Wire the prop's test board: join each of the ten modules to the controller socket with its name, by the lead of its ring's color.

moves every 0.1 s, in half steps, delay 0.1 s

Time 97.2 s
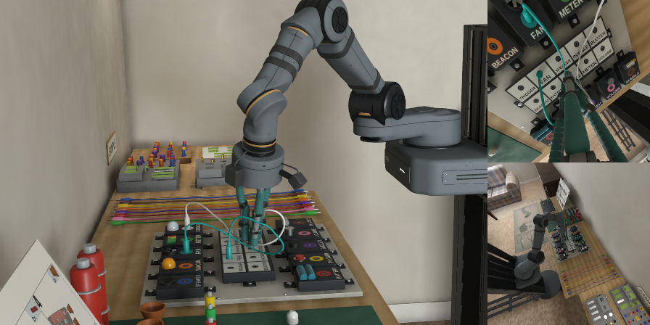C512 R499614595491596527479472594014e537508611

R500522500
hold
hold
hold
hold
hold
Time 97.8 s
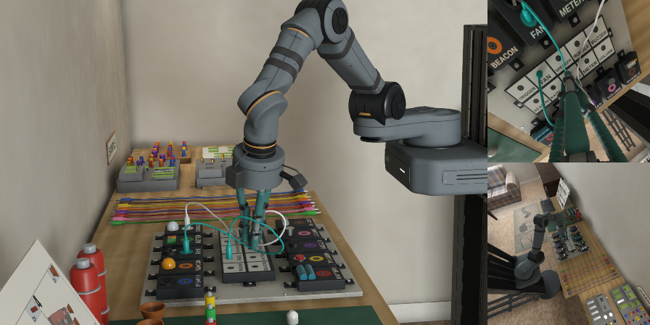C512 R500615595491596527479472594015e537509610

hold
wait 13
R498506501
R499498503499500498510
R499496503499500498505
hold
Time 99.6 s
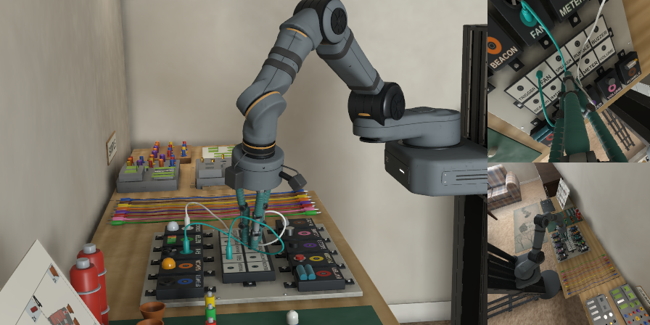C512 R499615595492596527479472594018e537508611

hold
R499500498
R499496498499500498500
R499492503495500496500
R499490507486500494500
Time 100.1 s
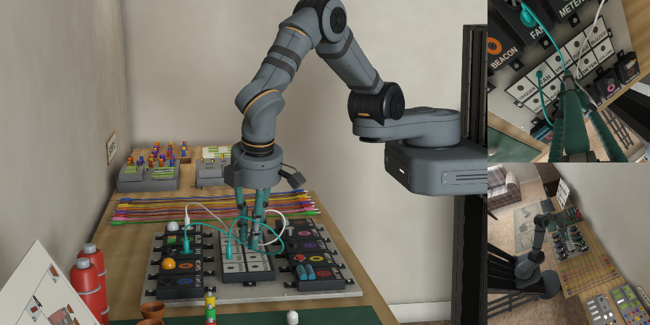C512 R499614595493596526479474594020e536507612

R497492513477500494500
R497494513477500494500
R499496507481500494500
R499496503487500496500
R499498503490500498500
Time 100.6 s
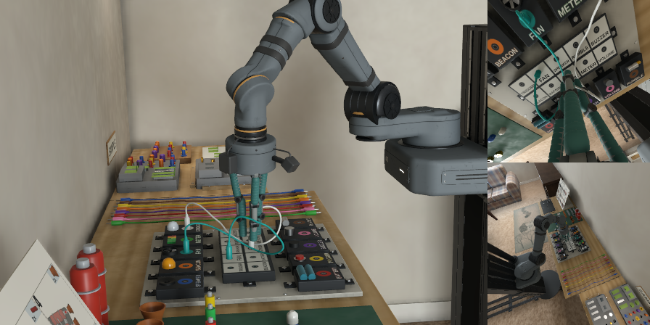C512 R499612598498600508478492597020e535502624

R499500503
hold
R500500500
R500500500500500500480
hold
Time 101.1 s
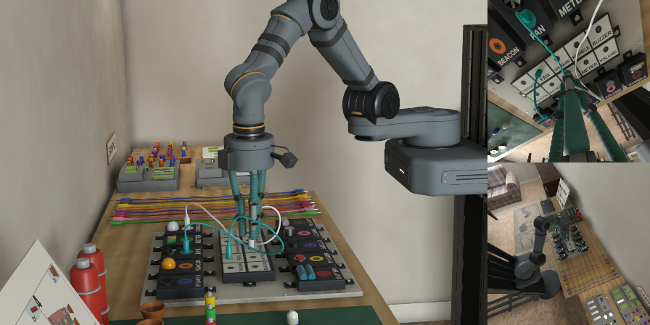C512 R499612598498600505478495597020e535502625

hold
hold
hold
hold
hold
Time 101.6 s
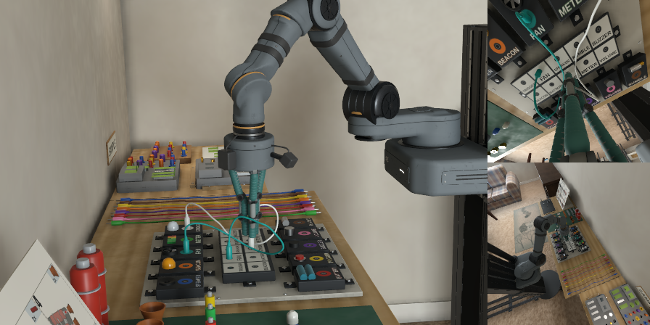C512 R499612598498600505478495597006e535502625

hold
R500506500
R500510500502500499500
R498512501502500495500
R496512500504500489500
R497512499506500495500
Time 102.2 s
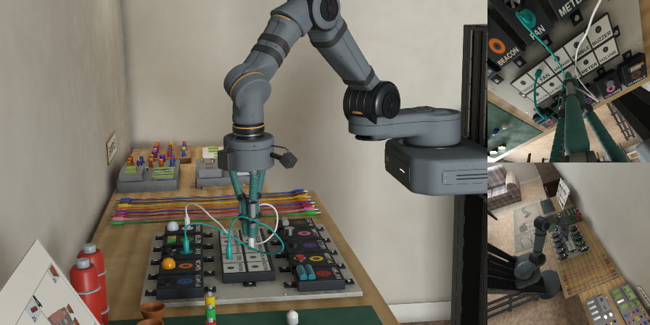C512 R498612598501600506477495597005e533504624

R501512497507500505500
R504512500504500512500
R504510500499500512500
R504510503494500505500
R503510505491500500500
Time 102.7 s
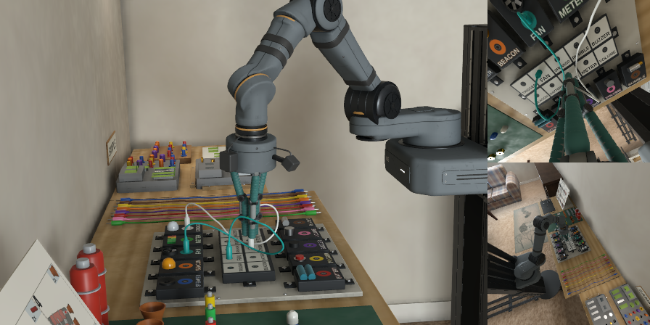C512 R499612598494600508478491597005e537501624

R503510505491500496500
R500510504494500492500
R499510503499500489500
R500510500502500490500
R502510499505500497500
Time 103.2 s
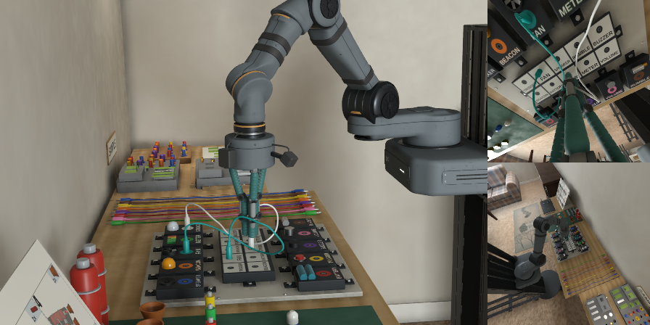C512 R498612598500600502478498597005e534502627

R502510499506500504500
R502516499
R500524500
R500532500502500499500
R500536500
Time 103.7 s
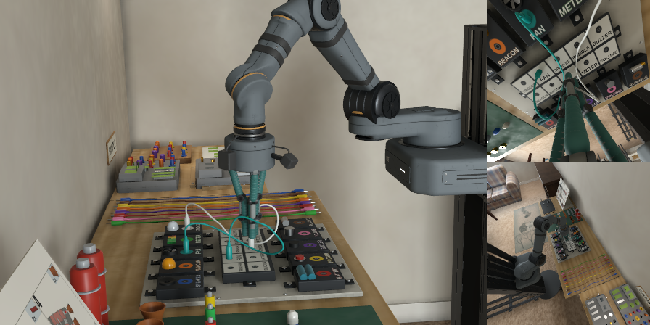C512 R499612598498600504478495597005e535502625

R502536499
hold
hold
R502518499
R502504499
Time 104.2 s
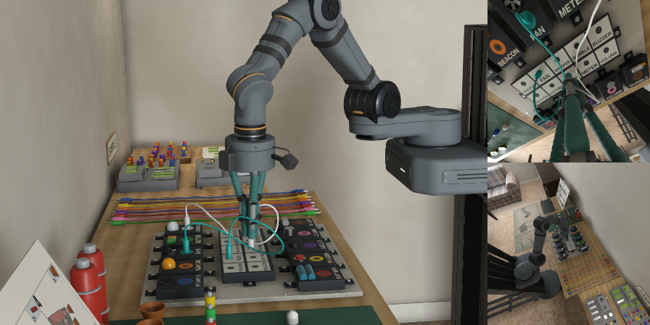C512 R498612598497600505478495597005e535502625

R502500499
hold
hold
R502500499499500498517
hold
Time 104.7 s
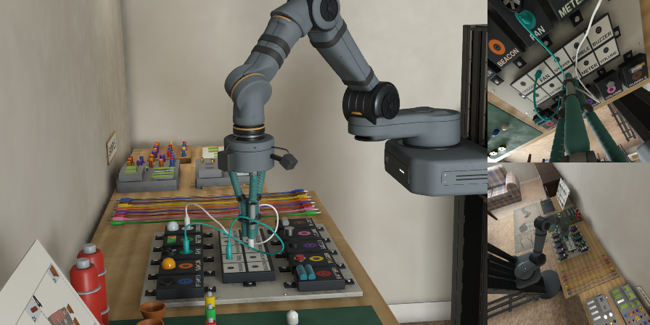C512 R498612598498600505478494597006e535502625

hold
hold
hold
hold
hold
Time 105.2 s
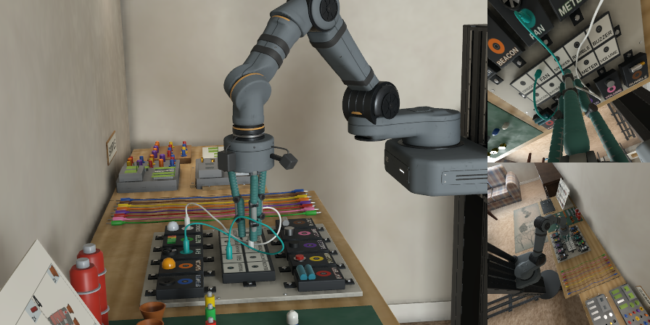C512 R499612598499600505478495597023e535502625

hold
R500474500499502498500
R499444498495504496500
R496418502491508491500
R492408506488512486500
R481414516485516483500
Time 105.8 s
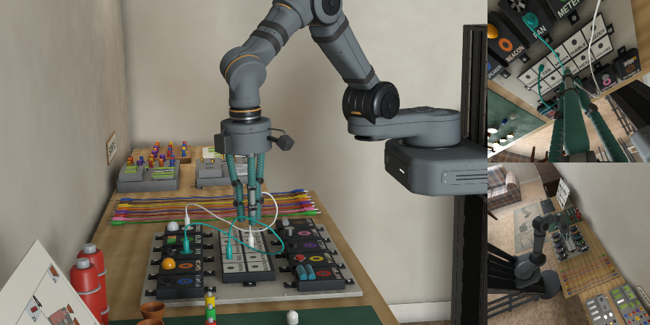C512 R498598598504600500482501598023e537498632

R472428528479520481500
R465452538475522481500
R460472545474524484500
R459486548473524487500
R457490549472524489500
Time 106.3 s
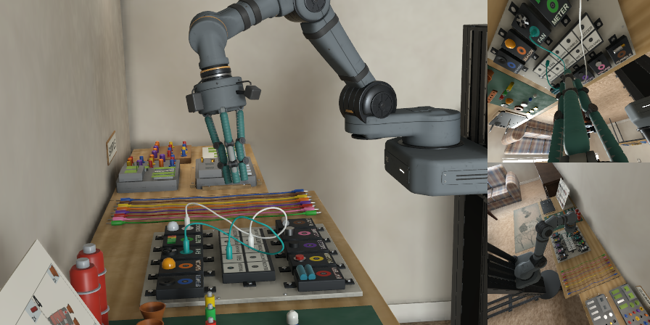C512 R489584608516596477503523597023e529498648

R457492549472524494500
R460492549471526497500
R460492549473526500500
R458492550474526502500
R459496548475528504500
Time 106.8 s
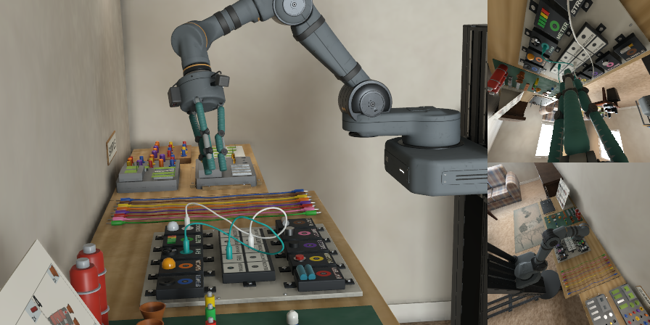C512 R478581621511585449526547584023e525500667

R460498549477528507500
R462500549478528509500
R460504549480530510500
R460508549481532512500
R461512547482530514500
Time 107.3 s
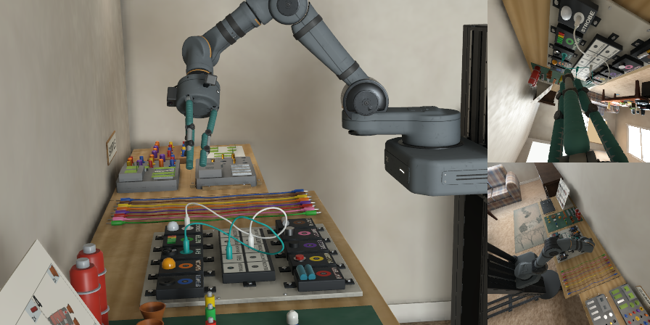C512 R466581635489572432542565563023e526499681

R459514548485530514500
R459516548487532514500
R460522549489534514500
R460524549492534515500
R459526548494534514500
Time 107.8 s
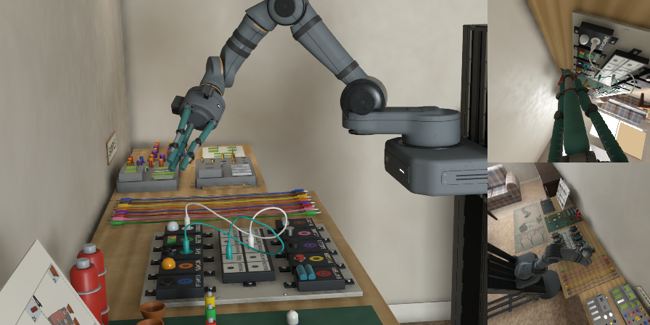C512 R455586649459560431548578539023e526501689

R458530546496534513500
R458532546497534515500
R457532549498536514500
R457530549500536513500
R458530546502536513500
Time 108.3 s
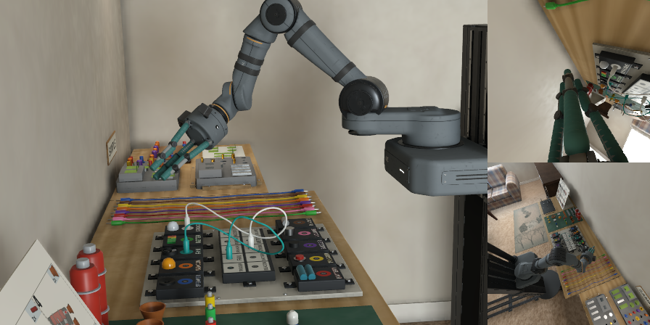C512 R444595663431550447547586520023e521507692

R456534542504536512500
R456540538504538512500
R461550529505538511500
R465562520506536508500
R471562508505530506500
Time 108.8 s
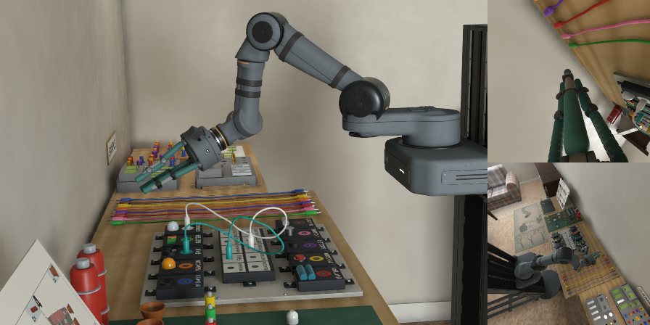C512 R434607673413543475543590508023e510520686

R478554500505524504500
R485540497505518504500
R488526495504512503500
R494512496
R498502496500502500500
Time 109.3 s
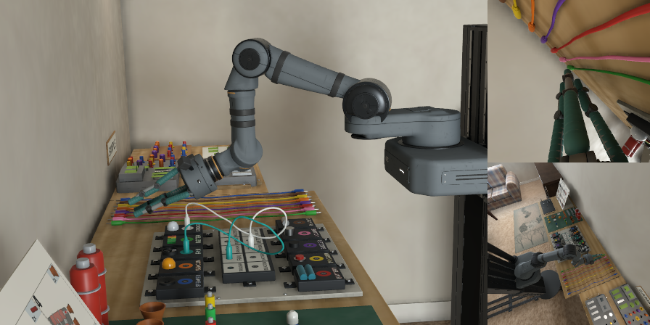C512 R429619674409541492541591504023e504531678

hold
hold
hold
hold
R482502496
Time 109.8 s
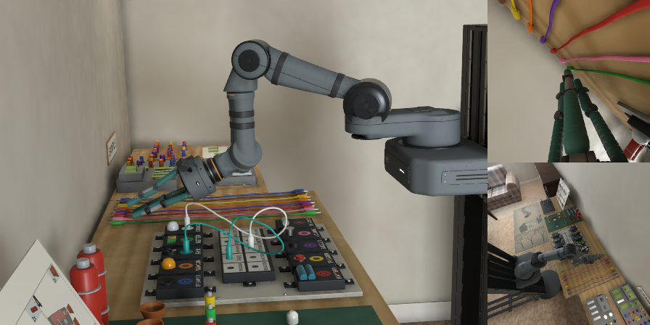C512 R429619673409541493541591504023e504531677

R467506492498502501500
R459510490498504501500
R462510492
R477514494
R490516498
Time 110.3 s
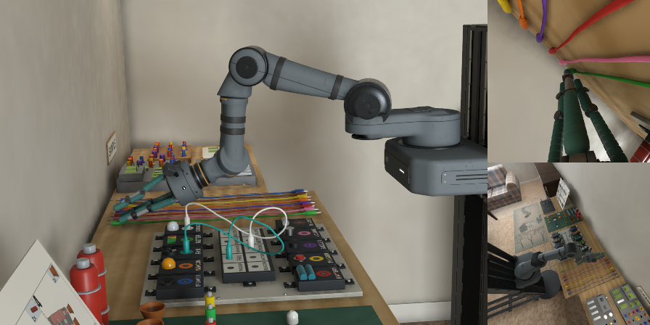C512 R420622671409540494540591502023e502535673

R497514499
R499512498502500499477
R499508498
R499508498499500498500
R500508500
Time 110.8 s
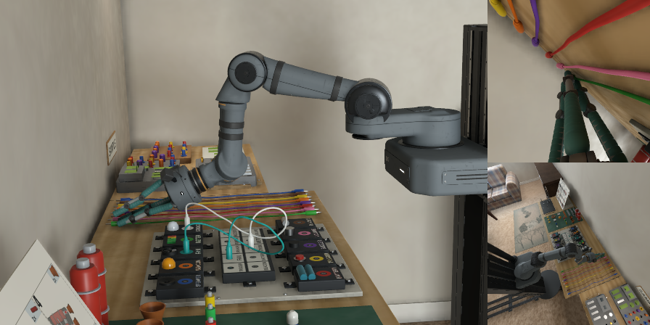C512 R420624672409540495540591502016e501537673

hold
R499508498
hold
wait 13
R503478496501496497500
R506444495504494495500
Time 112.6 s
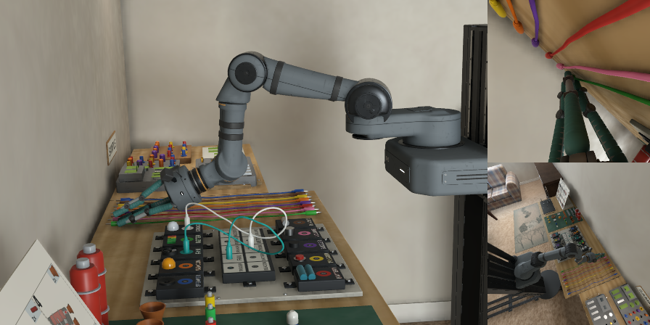C512 R420624671409541494541591502015e502535673

R509412495506490495500
R516402487510484493500
R522408482513478491500
R528420475516474487500
R533440472518472486500
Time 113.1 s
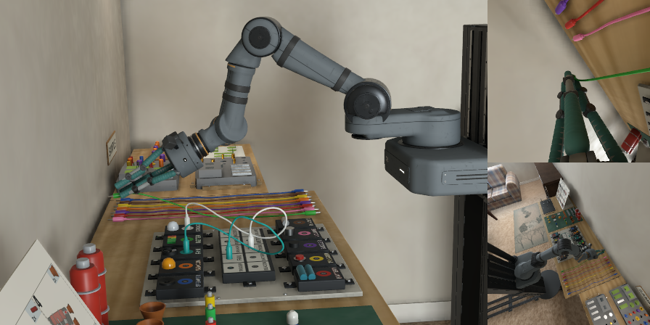C512 R424601668414548486546587517015e515510673

R536462470520472487500
R537478472520470487500
R538484469520470487500
R538486469520470487500
R540488468520470487500
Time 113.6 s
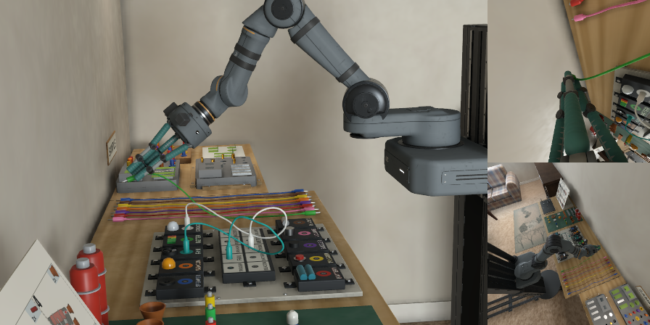C512 R434592659426562475547575546015e526499672

R540488468520470487500
R540488468521470489500
R538488469521470489500
R540488468520470490500
R540490468520470490500
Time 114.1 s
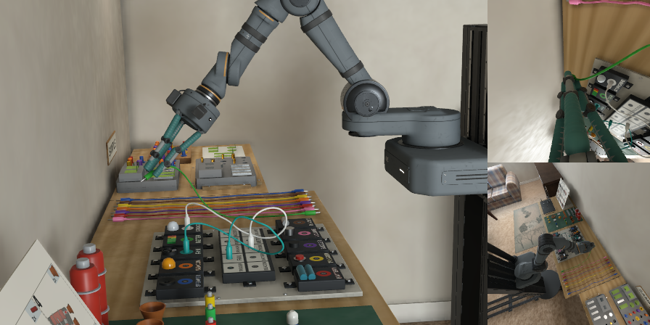C512 R445588651440575470537558572015e534494671

R540492468522470491500
R540496468524472490500
R542498468524472490500
R542498468523470493500
R545498468523470493500
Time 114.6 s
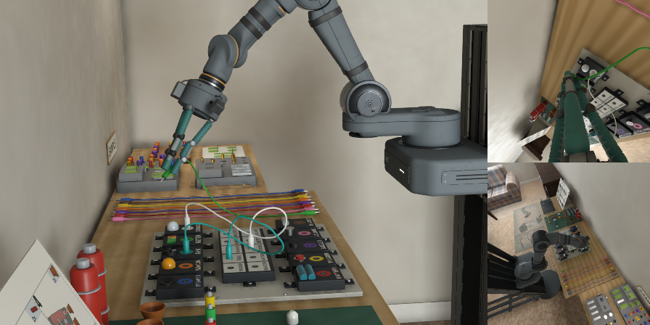C512 R456586642454585473518538591015e540491664

R545500468523472493500
R542502468525472492500
R542502468525470492500
R543504469524470494500
R545506468524472494500
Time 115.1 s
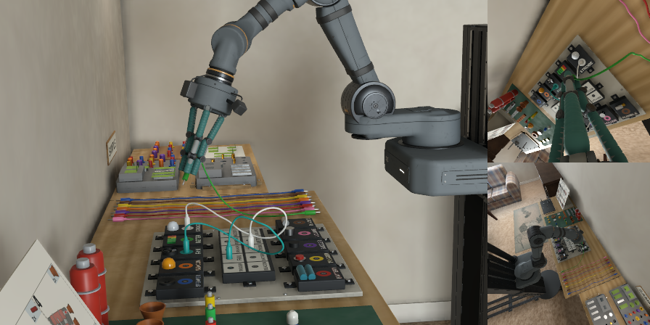C512 R468586633466592482493516598015e545489654

R544506467524472494500
R542508468525472496500
R543508469525472496500
R545508468525472496500
R544506467523472497500
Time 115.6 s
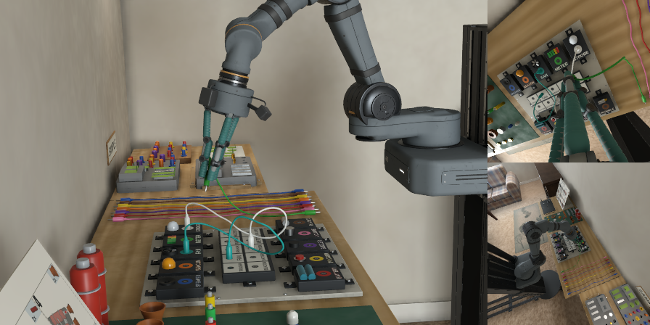C512 R480588624472596496466494594015e549489644

R542506468524472499500
R543508469526472498500
R543514469526472498500
R541522470526472498500
R537540472525472501500
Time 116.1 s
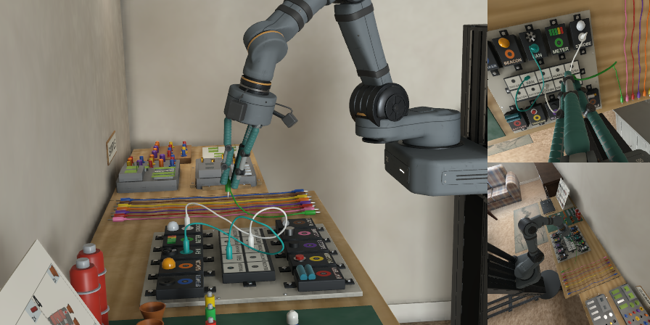C512 R492591616473595511442474578015e554489633

R533556477523474502500
R525560483519478502500
R518556486515484499500
R512544492511488499500
R509530495506492499500
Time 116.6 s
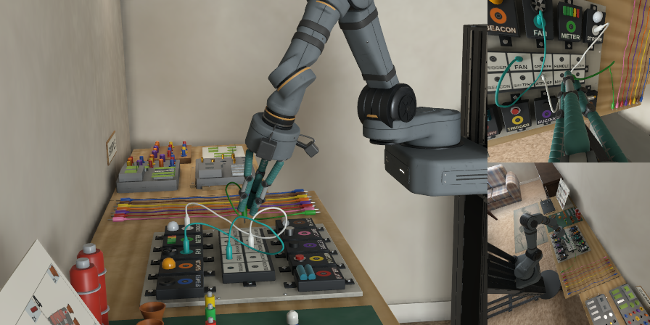C512 R499605610469592524428461558015e551494618

R505514497
hold
hold
hold
hold
hold
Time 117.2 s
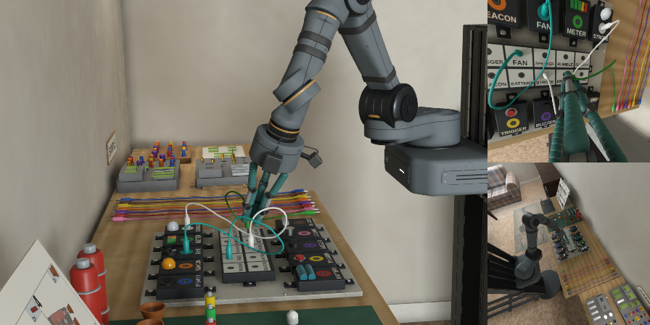C512 R500608610468592524427460555015e550495617

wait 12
R502512499503500505500
R504520498505500509500
R505518497
R502510499
R499508503500500500500
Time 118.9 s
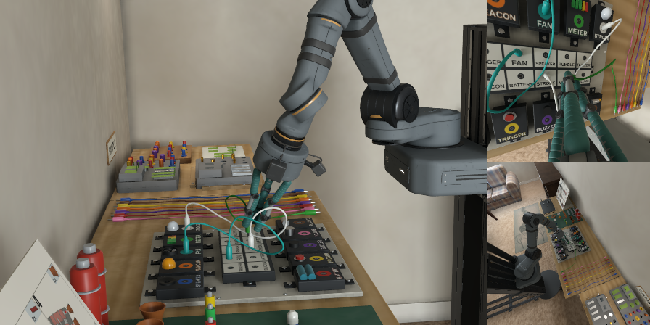C512 R500612609465590526429456555015e550497613

R499510503
R500510500
R500510500
hold
hold
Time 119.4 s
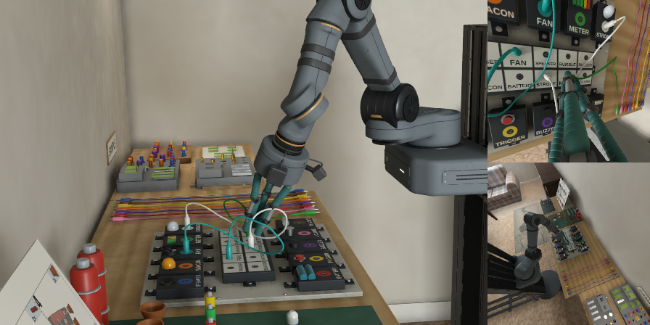C512 R500613610465590526429456554015e549497613

hold
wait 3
R500510500
R500518500
R498520501
R498520501
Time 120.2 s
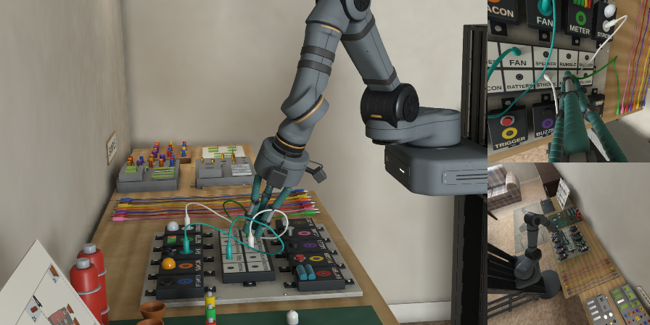C512 R500615610464589527429455554015e548498611

hold
R498516501
hold
hold
hold
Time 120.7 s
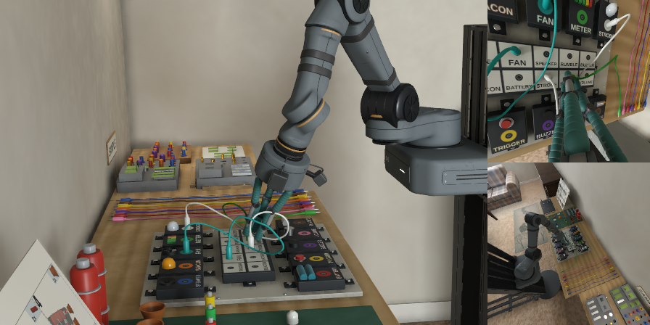C512 R500616610464589527429455554015e548499611

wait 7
R499504503
R499500503
R499498503
hold
hold
hold
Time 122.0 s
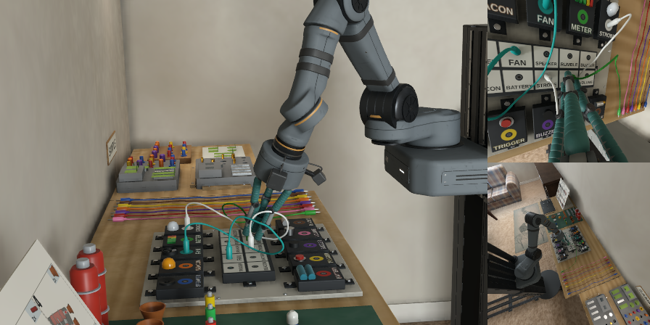C512 R500616610465590526428456555015e548498612

hold
hold
R501498502503500501510
R501498502503500501508
hold
R499500498500500500500
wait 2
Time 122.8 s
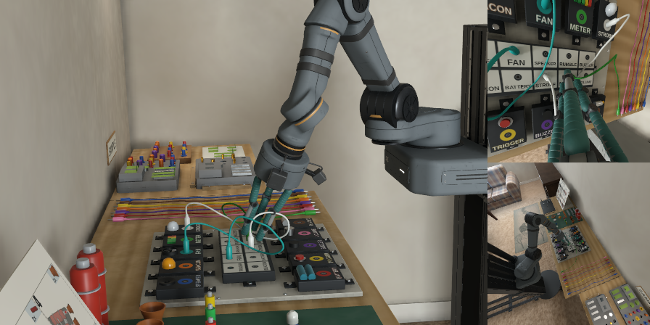C512 R500615610465590527429456554023e548498612

hold
R511478495
R520452487
R528430484499500498500
R531418486497498495500
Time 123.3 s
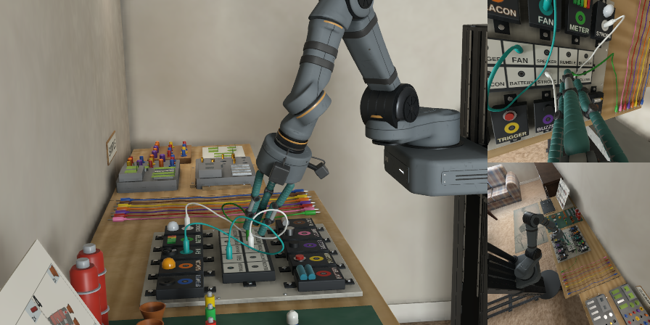C512 R503608608465590526428456554023e555493615

R533422503491492487500
R531434522486488478500
R521460541485486474500
R512482550484486472500
R507494553485486470500
